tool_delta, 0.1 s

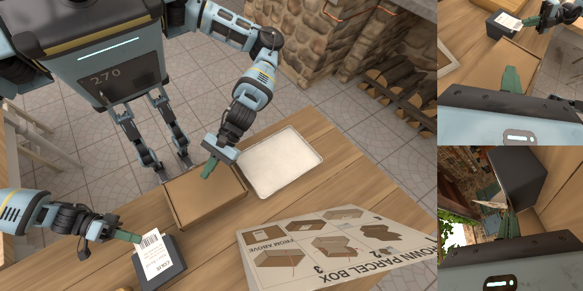R -251 642 39, 95 18 -25, -13 97 20, 0. L -53 582 218, -52 58 -63, -77 1 64, 0. Camera 1508, -2 88 48, 100 2 0

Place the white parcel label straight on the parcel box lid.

R497490498500500500499 L500500500
